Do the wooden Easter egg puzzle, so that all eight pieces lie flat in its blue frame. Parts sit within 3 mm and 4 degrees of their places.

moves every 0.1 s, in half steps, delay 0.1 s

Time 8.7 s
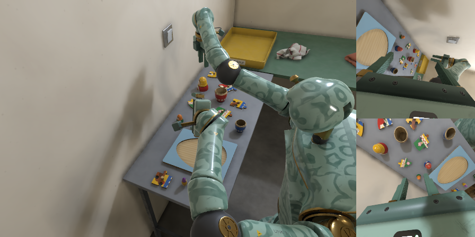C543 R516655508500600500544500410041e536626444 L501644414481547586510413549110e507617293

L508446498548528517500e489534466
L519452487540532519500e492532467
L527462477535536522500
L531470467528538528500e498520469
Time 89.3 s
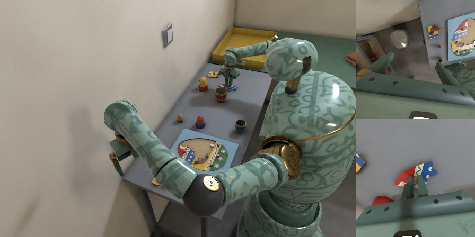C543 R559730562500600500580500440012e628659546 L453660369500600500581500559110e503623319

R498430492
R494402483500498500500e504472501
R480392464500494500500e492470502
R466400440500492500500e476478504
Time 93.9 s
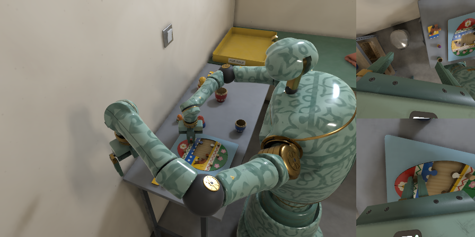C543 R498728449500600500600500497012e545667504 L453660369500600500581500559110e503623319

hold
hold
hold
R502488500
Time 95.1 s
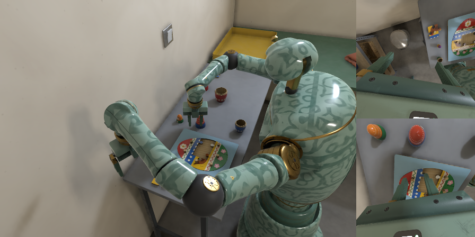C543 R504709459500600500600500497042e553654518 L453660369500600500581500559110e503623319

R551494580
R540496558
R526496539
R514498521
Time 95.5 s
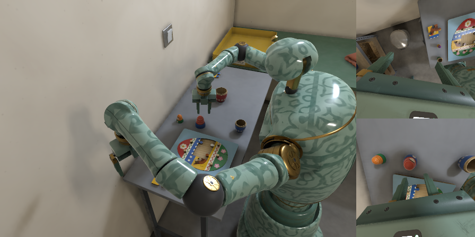C543 R516706478499600500600501497042e567652531 L453660369500600500581500559110e503623319

R506500509
R502500501
R502498500500502500500
hold
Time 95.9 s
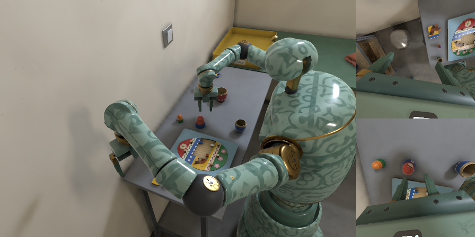C543 R518706481500600500600500497042e569652533 L453660369500600500581500559110e503623319

hold
R500500500 B500496504
B498485515
B497471529
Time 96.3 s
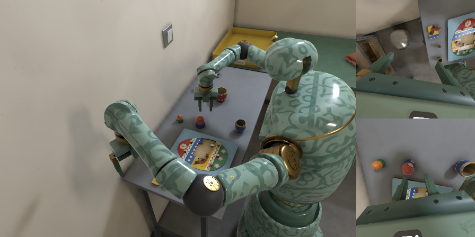C543 R518706481500600500600500496042e569652533 L453660368500600500580500559110e503623319

B496459540
B495455544
B495457543
B497466534
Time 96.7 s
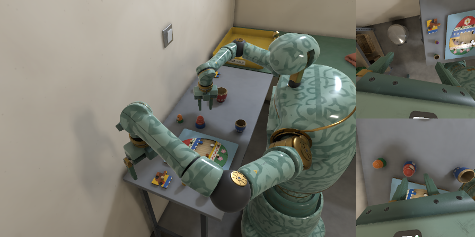C543 R518706484500600500600500507042e563652541 L466660365500600500574500568110e521623321

B498480521
hold
hold
hold
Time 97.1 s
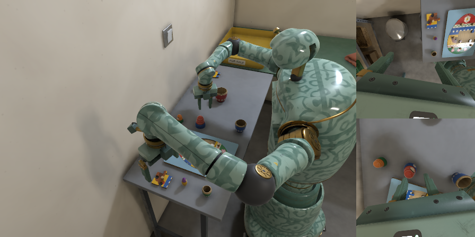C543 R518706486500600500599500514042e559652546 L474660364500600500569500572110e532623323

hold
hold
hold
hold
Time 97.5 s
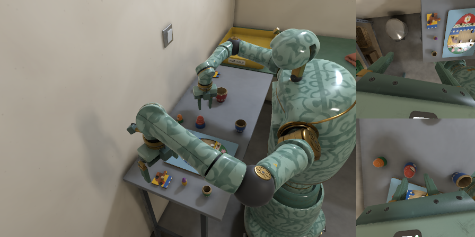C543 R518706486500600500599500514042e559652546 L473660364500600500569500572110e531623323

R504498516
R509498535
R515496566
R522494594
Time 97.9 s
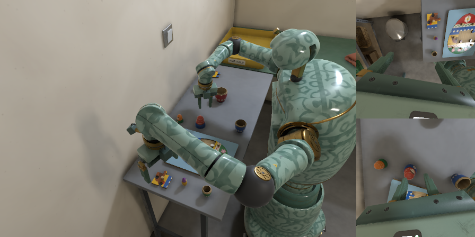C543 R518706489500600500599500514042e561652548 L473660363500600500569500572110e531623323

R526492611
R526492619
R526492619
R527492623
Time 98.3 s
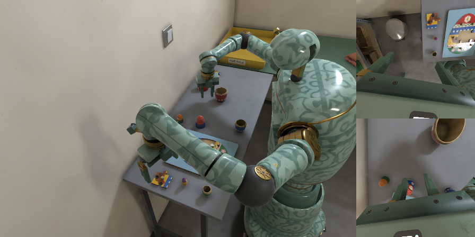C543 R523704511500600499599501514042e578651559 L473660363500600500569500572110e531623323

R527492621502500500500
R527494623
R527494621
R527494621
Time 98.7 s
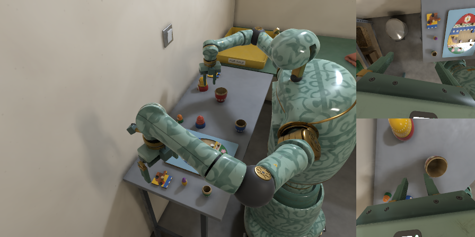C543 R528703537500600499599500514042e595650566 L473660363500600500569500572110e531623323

R527496623
R527502623
R527506623
R526512619502500500500
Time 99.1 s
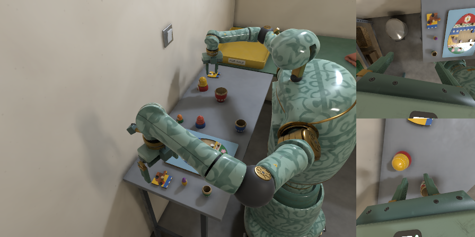C543 R533703563500600499599501514042e606651568 L473660363500600500569500572110e531623323

R526522617
R525532615e498500500
R522548602
R517560584504500499500
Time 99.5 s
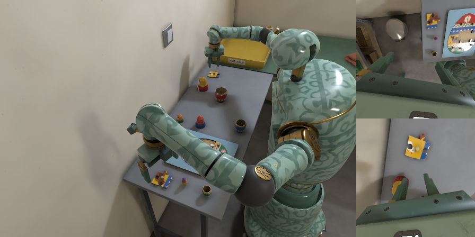C543 R538707588500600499599500514042e609652568 L473660363500600500569500572110e531623323

R512568557
R506562532
R499546511
R499528502
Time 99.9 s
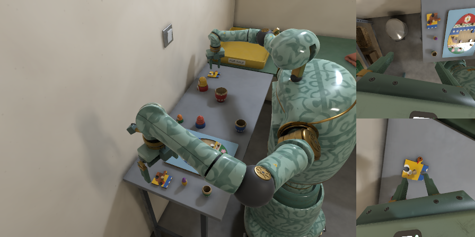C543 R541720601500600500599500514042e605655568 L473660363500600500569500572110e531623323

R500514500
hold
hold
hold
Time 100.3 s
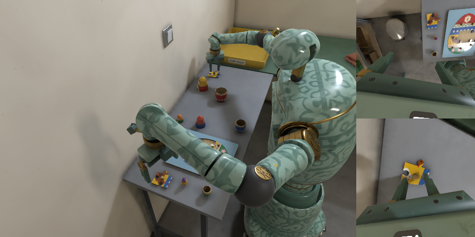C543 R541725602500600500599500514042e604656568 L473660363500600500569500572110e531623323

hold
R498510499
R497522497
R498524499
R500518500
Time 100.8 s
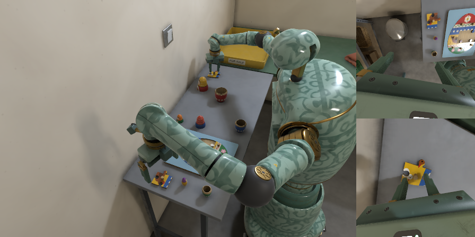C543 R540727601500600500599500514042e604657568 L473660363500600500569500572110e531623323

R500510500
hold
hold
R502498500500500500460
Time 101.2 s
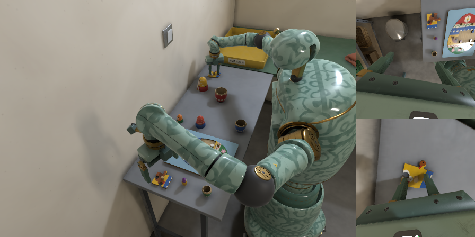C543 R540730601500600500599500514042e603658568 L473660363500600500569500572110e531623323

R502498500500500500460
R502498500500500500460
R500498500500500500487
hold
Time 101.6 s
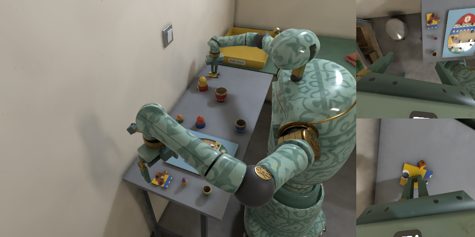C543 R540730601500600500599500514012e603658568 L473660363500600500569500572110e531623323

hold
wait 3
R502482500
R501460498
R499428490500496500500
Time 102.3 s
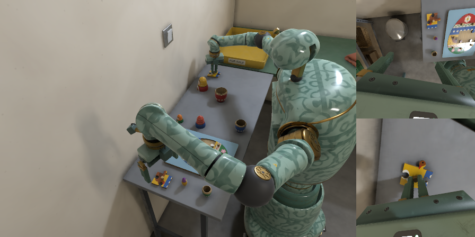C543 R540727601500600500599500514012e603658568 L473660363500600500569500572110e531623323

R496402476500488500500
R494392454498474500500
R490398428498460500500
R485414407500446498500
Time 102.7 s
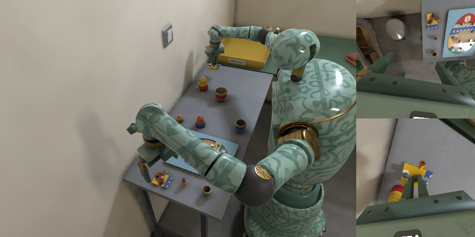C543 R539707594499600500596501527012e607652568 L473660363500600500569500572110e531623323

R483432393500438498500
R480446381500432498500
R479458375498430500500e485478498
R478470373498428499500
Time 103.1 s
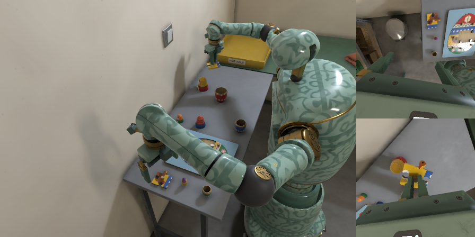C543 R536693571500600501574499567012e609648568 L473660363500600500569500572110e531623323

R480478371498426499500
R479486367498424500500
R478490365498424500500
R479494367500426500500
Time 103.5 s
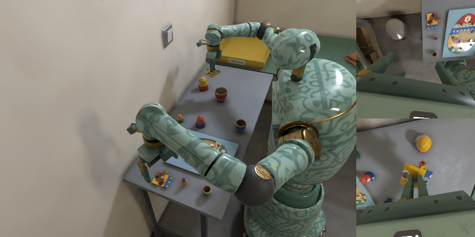C543 R532689545500600501530499595012e602644567 L473660363500600500569500572110e531623323

R479498367500424500500
R480502367498424499500e423482472
R480504367498424499500e416480463
R479508367498426500500e410484453
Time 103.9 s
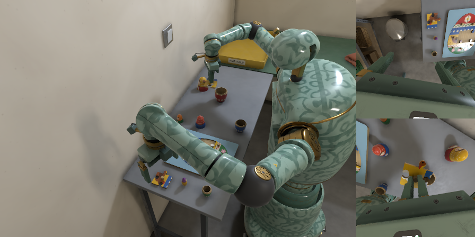C543 R527689517500600501475499597012e587640562 L473660363500600500569500572110e531623323

R479510367498426500500
R480514367498424500500
R480518367498424500500
R480524367498426500500
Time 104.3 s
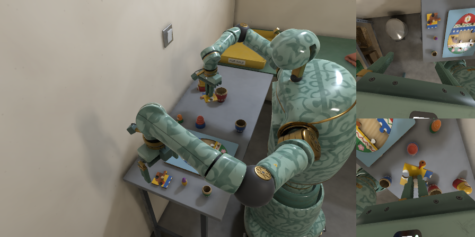C543 R523692490500600501429499570012e568637551 L473660363500600500569500572110e531623323

R481532371500428500500
R482542374500428500500
R482552381498432500500
R483566393498440500500
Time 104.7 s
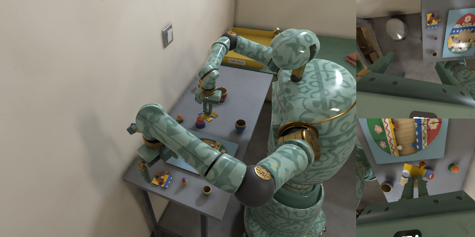C543 R519699463500600501403500525012e550638532 L473660363500600500569500572110e531623323

R488576412498450500500
R493578440498466500500
R497572466498480500500
R498554486
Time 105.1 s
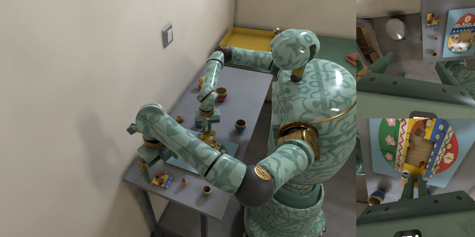C543 R517714448500600501400500494012e541646516 L473660363500600500569500572110e531623323

R500534494
R501516498
hold
R502500500
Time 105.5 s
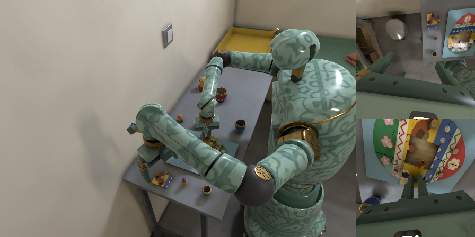C543 R517721446500600500400500492012e540651514 L473660363500600500569500572110e531623323

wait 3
R502506501500498500500
R504516501
R504520501
R502520500
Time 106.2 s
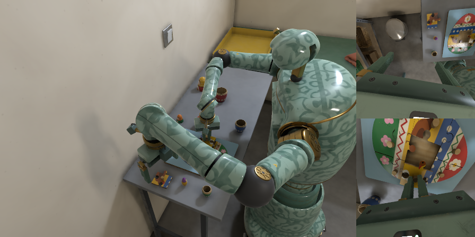C543 R517723447500600500400500491012e540652514 L473660363500600500569500572110e531623323

R502516500
R502512501
R502508501
R500508500
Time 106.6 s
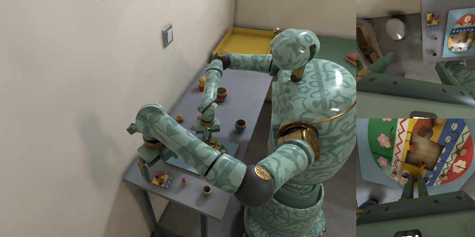C543 R517726447500600500400500491012e540654514 L473660363500600500569500572110e531623323

R500510500
R502508500
R502504500
hold
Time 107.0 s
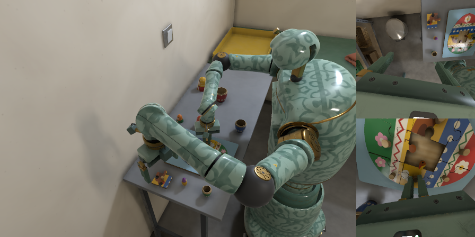C543 R517728447500600500400500491012e540655514 L473660363500600500569500572110e531623323

hold
R502502500500500500530
hold
hold
hold
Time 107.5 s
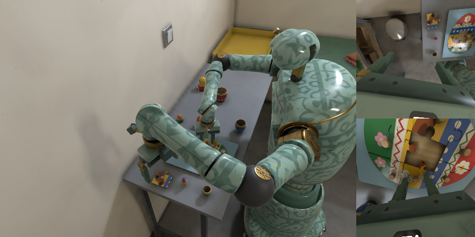C543 R517729447500600500400500492042e540656514 L473660363500600500569500572110e531623323

R500490500 L499504504500500500460
R500478500 L497516513500502500460
R503454503 L493536529500506500460
R507424511 L487560547500508500472
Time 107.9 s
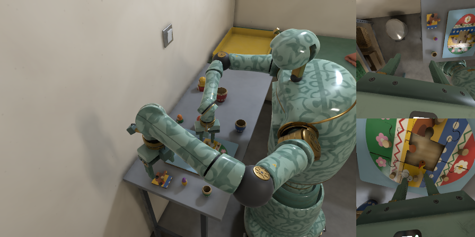C543 R517727447500600500400500491042e540654514 L473661365500600500569500572070e531623324

R512412532 L482580558500510500500
R524416560 L480590567500512502500
R534434584 L479594571500512502500
R540458601 L479596571500512502500
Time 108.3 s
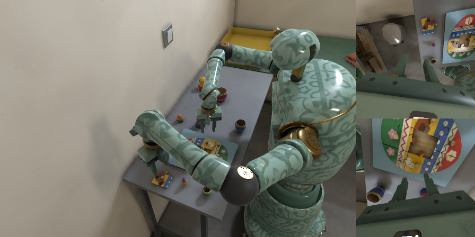C543 R520710453500600500400500491042e543643522 L469677376500600499575500567042e523629328

R543480611 L480598567502512500500
R543496613 L481600563502512500500
R543502611 L483602556500510502500
R541504605 L485600547500508502500
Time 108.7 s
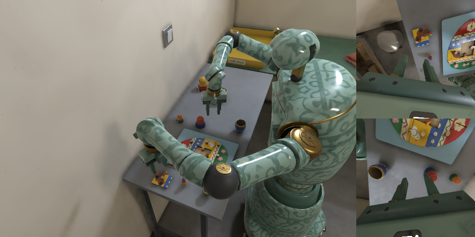C543 R528705476499600500400499491042e558639542 L465698390501600500580500560042e515638338

R538504592 L489590536e481538532
R531504575 L493576522500504502500
R522504554 L496556509
R515502535 L499536502
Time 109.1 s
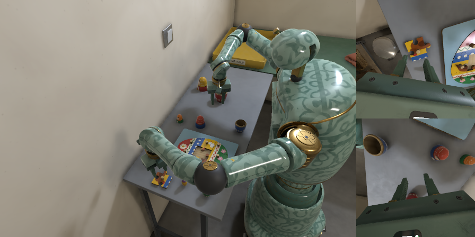C543 R535705495499600499400499491042e574640556 L463717398500600500583500556042e510647345

R509500520 L500520500
hold
hold
hold
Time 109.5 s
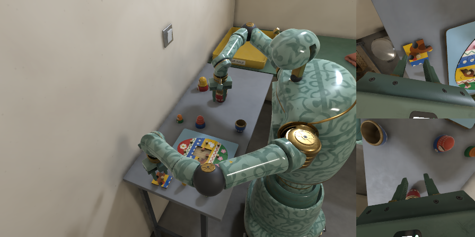C543 R537706500500600500400500491042e579641559 L462723399500600500583500556042e509650346

hold
hold
L505508505
L508518508
L506526507
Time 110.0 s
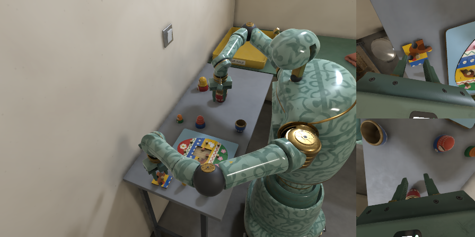C543 R537706500500600500400500491042e579640559 L463724399500600500583500556042e509650346

L503530503
L502524501
L502514500
L500506500
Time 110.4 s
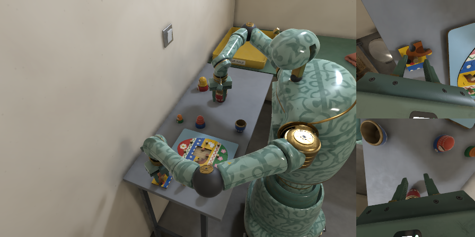C543 R537706500500600500400500491042e579640559 L464730400500600500583500555042e509653347

hold
hold
L502498500500500500460
L502498500500500500460
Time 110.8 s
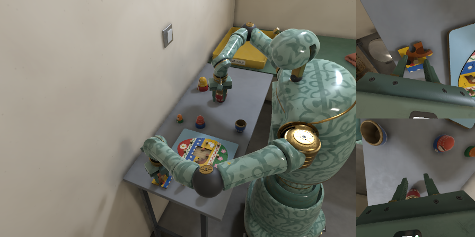C543 R537706500500600500400500491042e579640559 L463730400500600500583500555042e509654347

L502498500500500500469
hold
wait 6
L500482500
L502460500502502500500
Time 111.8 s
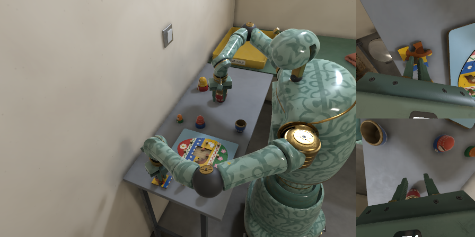C543 R537706500500600500400500491042e579640559 L464730400500600500583500555012e509654347

L505428503502508500500
L512404507500520500500
L525398518498546500500
L537414526498568500500
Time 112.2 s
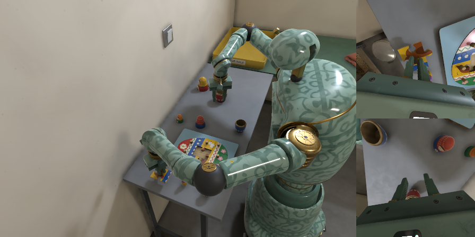C543 R537706500500600500400500491042e579640559 L464717401500600501587500549012e510647345

L543438530500582500500
L543460532500588500500
L546478534500590500500
L546490536500590500500
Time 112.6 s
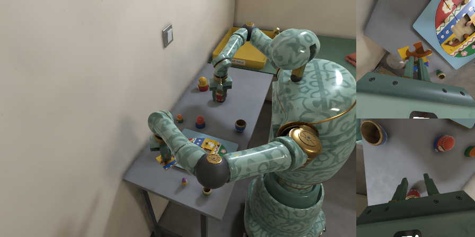C543 R537706500500600500400500491042e579640559 L473703407499600500600501495012e511638345

L546498534500588500500e499484513
L546502534500590500500e498482517
L546506534500590500500
L545510532500588500500
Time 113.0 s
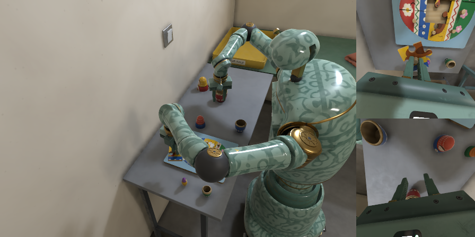C543 R537706500500600500400500491042e579641559 L482702414500600500576500435012e511635348

L545514532500588500500
L545516532500588500500
L544516534500588502500
L544518534502588501500
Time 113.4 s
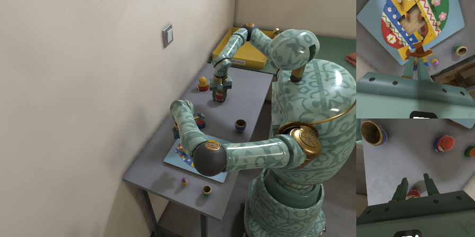C543 R537705500500600500400500491042e579641559 L491704420500600500528500404012e509634352

L546520534502588500500
L546524534500590500500
L545530532500588500500
L543536532500586500500
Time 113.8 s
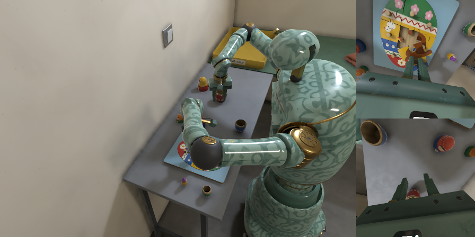C543 R537706500500600500400500491042e579641559 L501709428500600500456500410012e508635359

L536540526500570500500
L527542518500552500500e494510526
L515536511502530500500
L507526502
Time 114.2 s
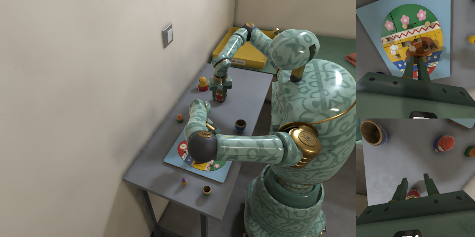C543 R537706500500600500400500491042e579641559 L509718434500600500417500445012e506637366

L502514500
L500504500
hold
hold
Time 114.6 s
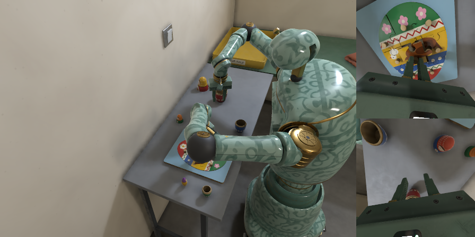C543 R537706500500600500400500491042e579640559 L509722435501600500414501449012e506639367

hold
L499508496500498502500
L499516494
L499520494500496500500
L497518497
